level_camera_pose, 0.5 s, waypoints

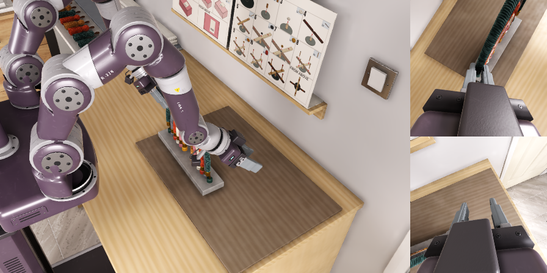R 127 746 727, 70 68 21, 30 -2 -95, 50. L -129 794 1045, 57 78 -25, -59 18 -79, 16. Base. Camera 973, 0 67 74, 100 0 0
R532687432570568521530498405050 L468698511557578475441518421016 B500500500

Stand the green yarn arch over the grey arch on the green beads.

L469701512558577475441518421000
